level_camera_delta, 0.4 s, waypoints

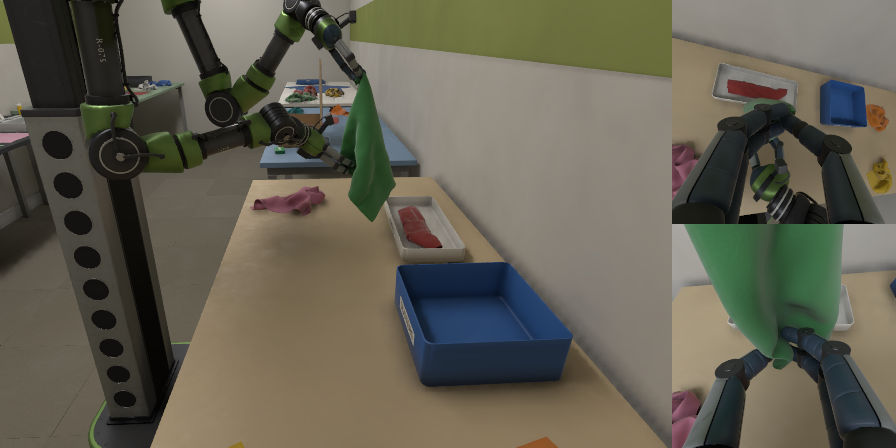R 29 317 1103, 79 59 15, 15 4 -99, 0, tips 0 -6 145, 12 5 147, -12 4 147. L 54 85 1120, 62 77 -17, 4 -25 -97, 0, tips 0 4 144, 12 -4 146, -12 -5 147. Base. Camera 524, 0 40 91, 100 0 0

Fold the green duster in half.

R526485450498503512501t500529482i500478488m500477486 L509527541510500501500t500474483i500521488m500522488 B500500500
